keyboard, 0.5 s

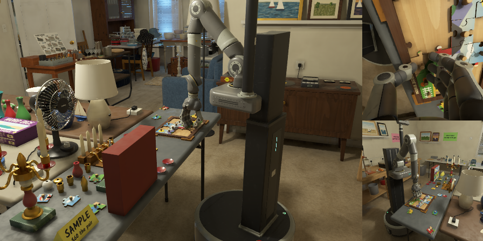R 53 684 1828, -5 100 4, -81 -7 59, 24, tips 0 -25 176, 30 21 178, 0 23 178, -30 21 178. Base. Camera 722, -1 34 94, 100 2 0

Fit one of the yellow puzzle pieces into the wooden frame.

> r7 s1 z5 ring 0 1 0
